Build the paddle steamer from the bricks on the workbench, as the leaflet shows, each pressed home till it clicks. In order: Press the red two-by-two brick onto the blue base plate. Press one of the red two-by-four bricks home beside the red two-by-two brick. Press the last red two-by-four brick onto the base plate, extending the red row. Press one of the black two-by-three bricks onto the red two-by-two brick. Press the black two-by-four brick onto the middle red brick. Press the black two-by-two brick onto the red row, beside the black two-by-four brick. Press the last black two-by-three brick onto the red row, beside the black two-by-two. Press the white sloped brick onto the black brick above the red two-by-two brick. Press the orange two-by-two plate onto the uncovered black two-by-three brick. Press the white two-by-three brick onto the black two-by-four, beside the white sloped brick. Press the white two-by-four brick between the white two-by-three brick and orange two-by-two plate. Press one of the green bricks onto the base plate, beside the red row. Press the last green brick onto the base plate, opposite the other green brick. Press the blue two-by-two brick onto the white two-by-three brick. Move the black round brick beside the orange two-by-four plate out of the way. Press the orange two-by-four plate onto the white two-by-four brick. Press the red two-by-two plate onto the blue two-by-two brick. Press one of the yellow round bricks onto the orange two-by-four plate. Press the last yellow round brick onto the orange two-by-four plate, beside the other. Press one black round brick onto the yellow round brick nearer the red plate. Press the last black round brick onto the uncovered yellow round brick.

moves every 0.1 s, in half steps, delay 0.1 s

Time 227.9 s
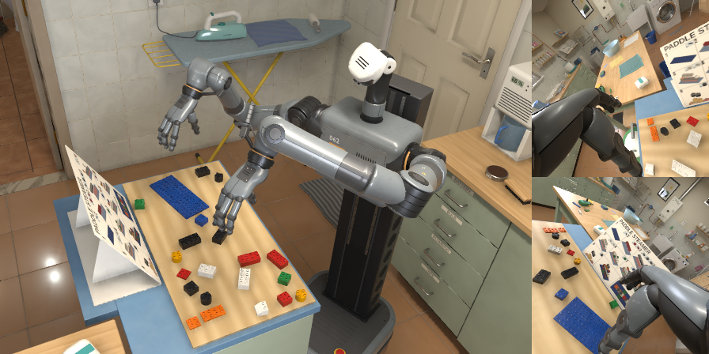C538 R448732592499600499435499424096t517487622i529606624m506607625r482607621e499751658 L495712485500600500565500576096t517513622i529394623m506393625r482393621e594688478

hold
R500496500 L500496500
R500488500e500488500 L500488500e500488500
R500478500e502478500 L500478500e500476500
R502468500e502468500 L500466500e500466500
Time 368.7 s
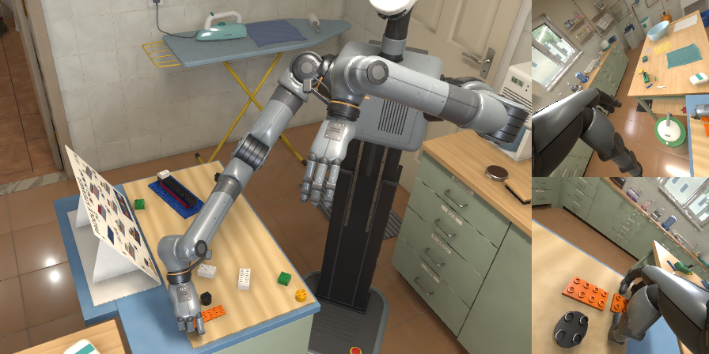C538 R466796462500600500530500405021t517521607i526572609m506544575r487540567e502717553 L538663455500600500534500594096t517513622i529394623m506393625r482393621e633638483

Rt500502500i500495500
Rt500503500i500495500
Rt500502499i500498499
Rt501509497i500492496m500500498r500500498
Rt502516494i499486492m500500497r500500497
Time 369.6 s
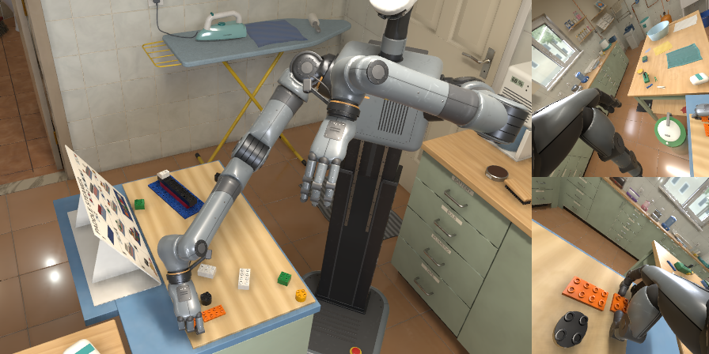C538 R466795462500600500530500405014t517525608i526566609m506544571r487540563e502717554 L538663456500600500534500594096t517513622i529394623m506393625r482393621e633638483

Rm500500497r500500497
hold
Rm500500497r500501497
hold
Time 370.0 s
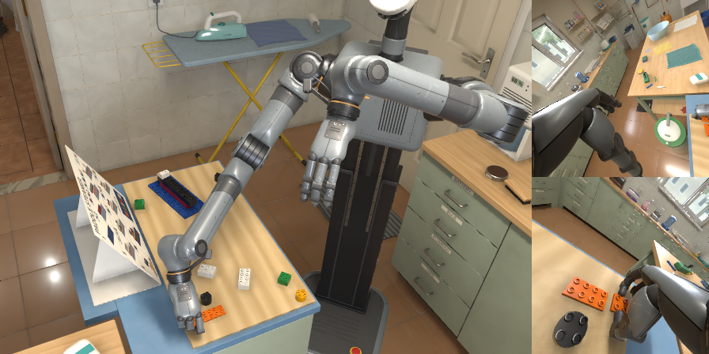C538 R466795462500600500530500405014t517525608i526566609m506544567r487540560e502717554 L538663456500600500534500594096t517513622i529394623m506393625r482393621e633638483

Rm500500497r500501498
hold
hold
R500494500m500501499r500501499
R498484502500502500500
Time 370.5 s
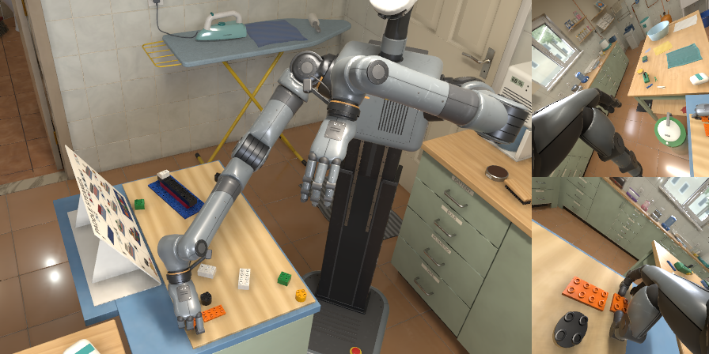C538 R466795462500600500530500405014t517525608i526566609m506544564r487541557e502717554 L538663456500600500534500594096t517513622i529394623m506393625r482393621e633638483

R499466513500504500500
R498448527500508500500
R495440550500516500500
R492442574500524500500
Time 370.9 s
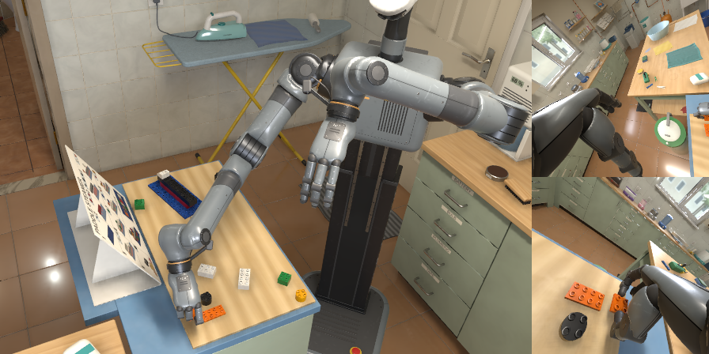C538 R465787466500600500526500403014t516525608i526566609m506545564r486542557e500722562 L538663455500600500534500594096t517513622i529394623m506393625r482393621e633638483

R491458590500528498500
R487474599500532498500e521536604
R486488603502534498500
R487498605502534498500
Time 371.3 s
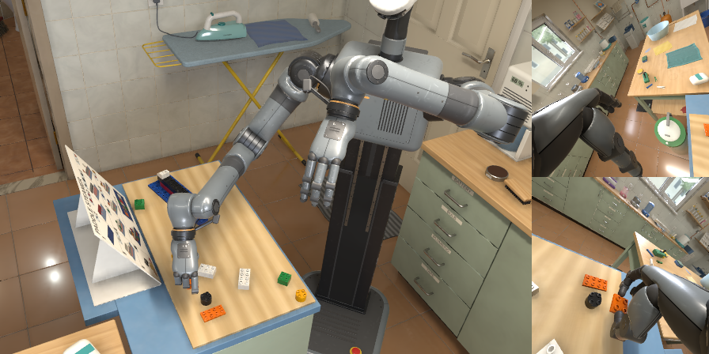C538 R463779486500600499504499400014t516525608i526566609m506545564r486542557e502730584 L538663456500600500534500594096t517513622i529394623m506393625r482393621e633638483

R488502605502534498500
R488502605502536498500
R486500603500534500500
R486500603500534500500
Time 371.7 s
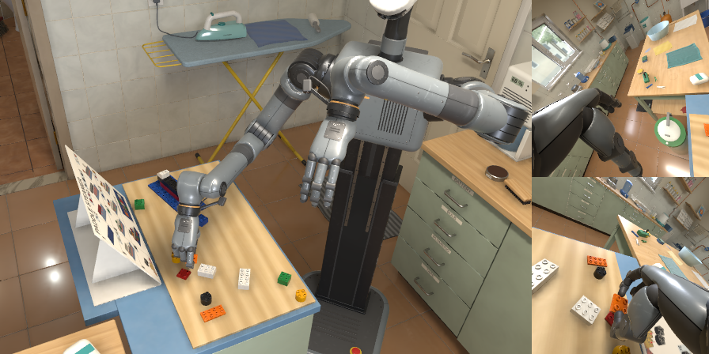C538 R460778508501600500478500402014t516525608i526566609m506545564r486542557e510734605 L538663455500600500534500594096t517513622i529394623m506393625r482393621e633638483

R486500603502534498500e557504565
R486502603502534498500
R488502601502534500500
R488502601500534500500t504519492r500501500
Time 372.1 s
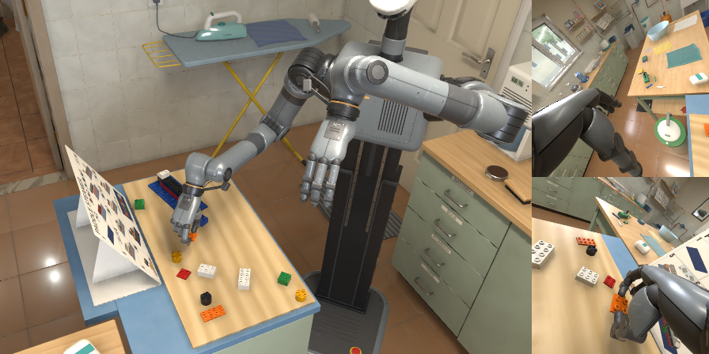C538 R457778531501600499455500411014t516525608i526566609m506545564r486542557e522735620 L538663455500600500534500594096t517513622i529394623m506393625r482393621e633638483

R486500603500534498500
R486500603502532498500
R486500603502532500500
R488502601500534500500e548480541
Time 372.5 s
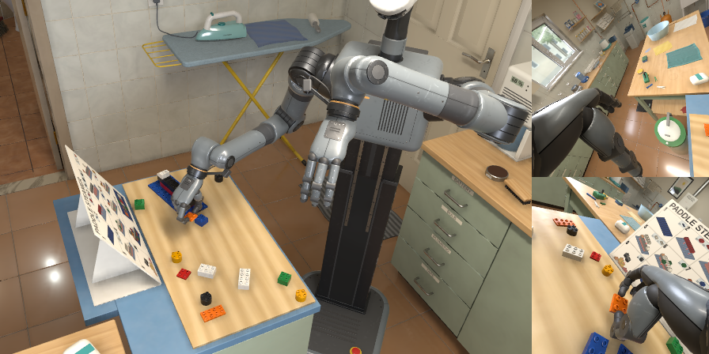C538 R455778553502600499434500425014t516525608i526566609m506545564r486543557e534732630 L538663456500600500534500594096t517513622i529394623m506393625r482393621e633638483

R488502595500532500500e537474545
R490500586502528500500e524468546
R491502572502522500500e515468540
R493502553500516500500e512478526
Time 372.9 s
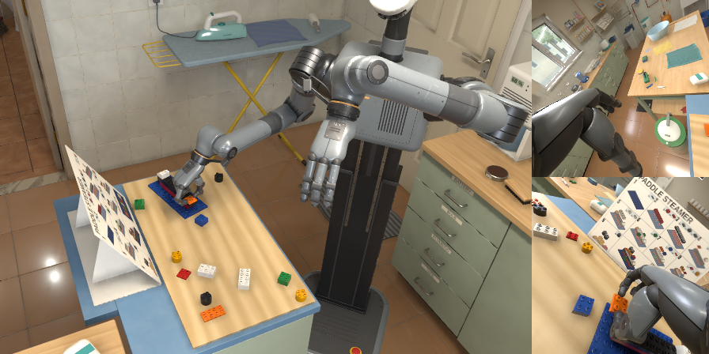C538 R452778573502600499419501441014t516525608i526566609m506545564r486543557e543727640 L538663456500600500534500594096t517513622i529394623m506393625r482393621e633638483

R495504534500512500500
R498504519
R499508506500502500500
R500510502
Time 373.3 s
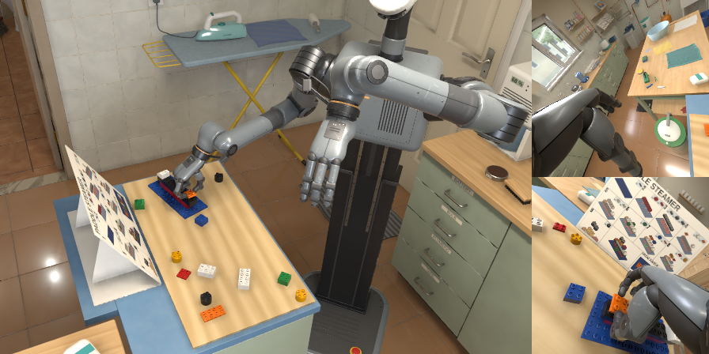C538 R451779580502600498415500447014t516525608i526566609m506545564r486543557e545724643 L538663455500600500534500594096t517513622i529394623m506393625r482393621e633638483

R500508500
hold
hold
Rt505519491
hold
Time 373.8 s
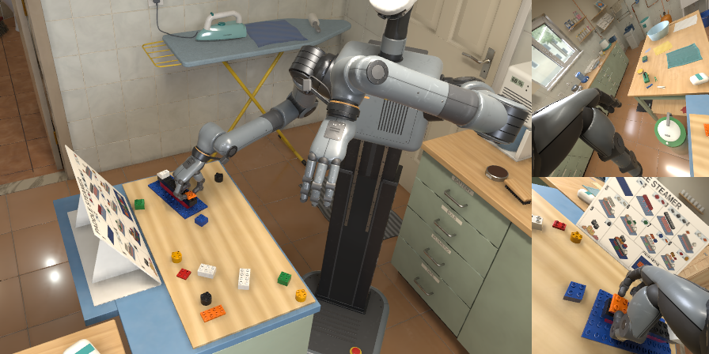C538 R451781580502600498415500447014t516525608i526566609m506545564r486543557e545724643 L538663455500600500534500594096t517513622i529394623m506393625r482393621e633638483

hold
hold
R502502500504500499500
R504506499508500498500
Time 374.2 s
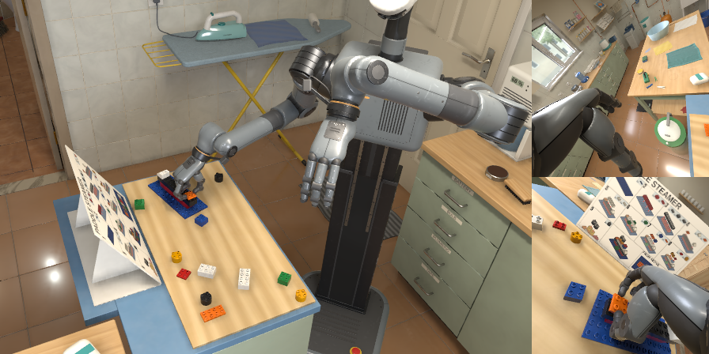C538 R451781580502600498415500447014t517525608i526566609m506545564r486543557e545724643 L538663455500600500534500594096t517513622i529394623m506393625r482393621e633638483

R502506498510500500500
R502504498508498500500
R502504500
R502506502502500500500
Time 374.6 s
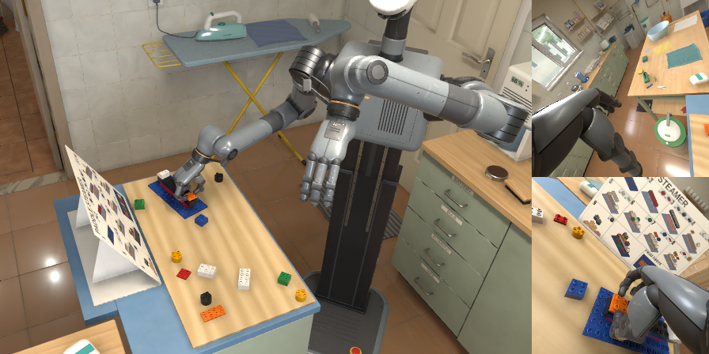C538 R452782579502600504415504447014t517525608i526566609m506545564r486543557e544725642 L538663455500600500534500594096t517513622i529394623m506393625r482393621e633638483

R500506502
R498504500
R498508500
R498510500
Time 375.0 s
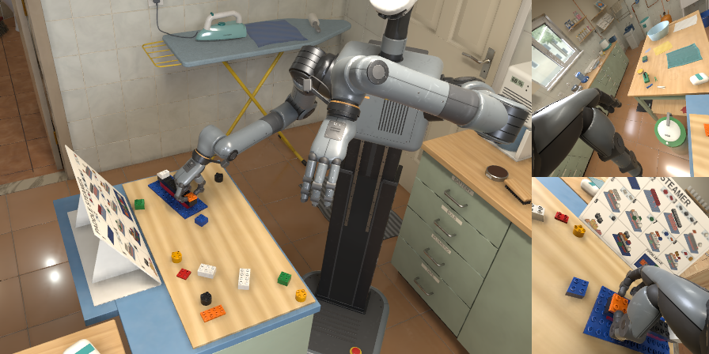C538 R452782580502600505415505447014t517525608i526566609m506545564r486543557e544725641 L538663456500600500534500594096t517513622i529394623m506393625r482393621e633638483

R500516500
R498520500
R498524500
R498528500t502519492
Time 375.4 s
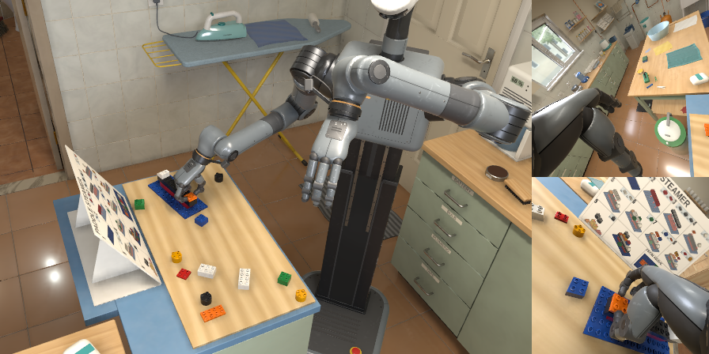C538 R452783580501600505415504447015t517525608i526566609m506545564r486543557e544726641 L539662456500600500534500594096t517513622i529394623m506393625r482393621e633638483

R498532498
R498534498
R498532498
hold
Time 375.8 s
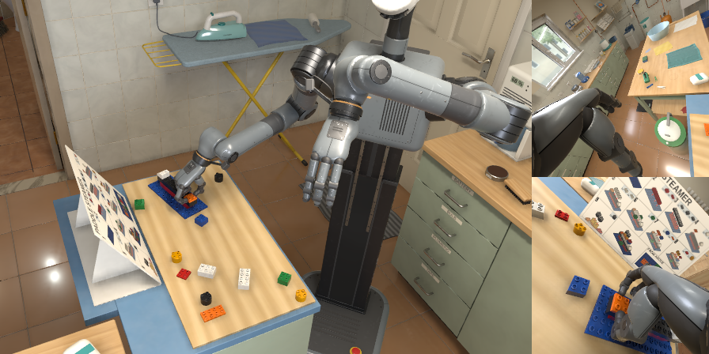C538 R452784580501600505415504447015t515525607i526566609m506545564r486543557e544726641 L539662456500600500534500594096t517513622i529394623m506393625r482393621e633638483

hold
L491502496
Rt503514496i499485493
R498520498t501505499i500495498
R498514498t500499500i500501500
R498508498t500498500
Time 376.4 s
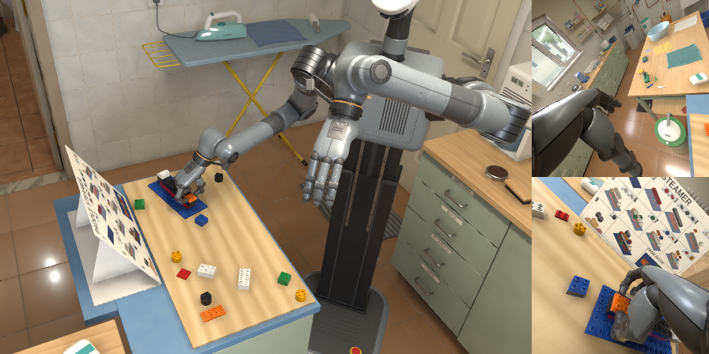C538 R452784580501600505415504447015t515525607i526567609m506545564r486543557e544726641 L539662456500600500534500594096t517513622i529394623m506393625r482393621e633638483

R498502498t500497500i500502500
R498496500t500497501i500503501 L496500501
R498492500t501494501i501507500m500500502r500499501
R500488502t502492501i501507500m500499505r500499505
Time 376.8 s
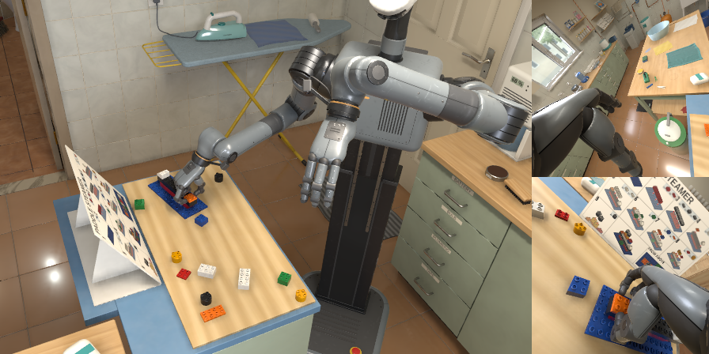C538 R452784579502600505415505447018t515522606i526569609m506545564r486543557e544726641 L538663455500600500534500594096t517513622i529394623m506393625r482393621e633638483

R500480502t502496501m500498507
R500470500m500499507r500499505
R500464500m500500506r500499505
R500468500
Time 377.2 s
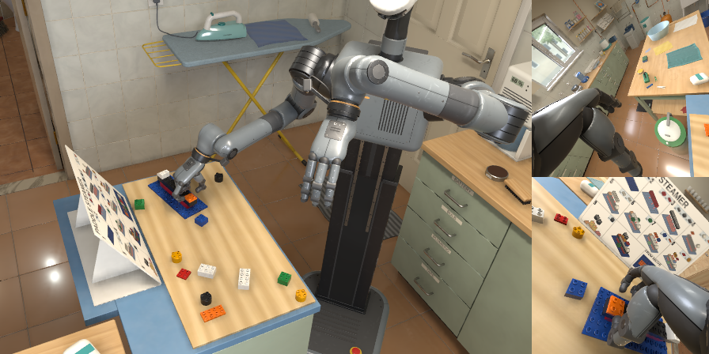C538 R452780579502600505415505447027t517516608i527576609m506543570r487542562e544725642 L538662456500600500534500594096t517513622i529394623m506393625r482393621e633638483

R500476500r500499504
R500488500m500500501r500499502
Rm500500501
hold
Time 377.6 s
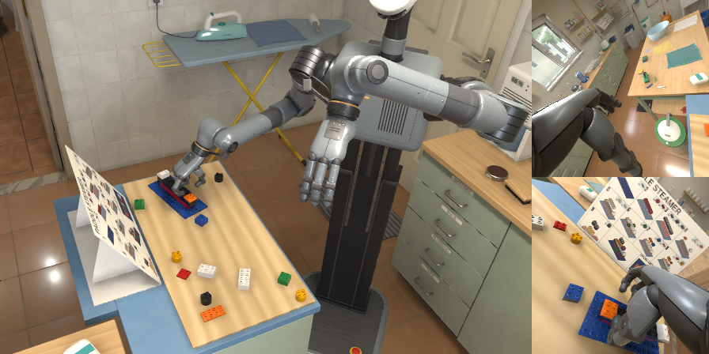C538 R452775580502600505415505447027t517517608i527576609m506544574r487540566e543724643 L538663456500600500534500594096t517513622i529394623m506393625r482393621e633638483

R500500500
hold
Rt500498503i500504505m500500504
Rt500491511i501513513m500502520
Rt500480515i502523515m500523541
Rt500474511i502525509m500555544
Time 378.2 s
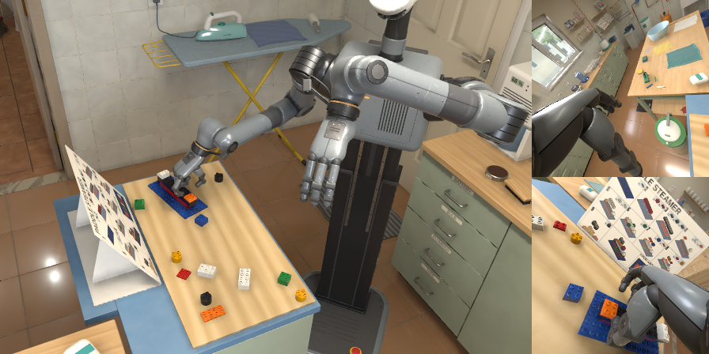C538 R452775580502600505415505447029t517516609i527578612m506543577r487540567e543724643 L538663456500600500534500594096t517513622i529394623m506393625r482393621e633638483

Rm500554529
Rm500541508
Rt500496499i500502500m500519500
hold
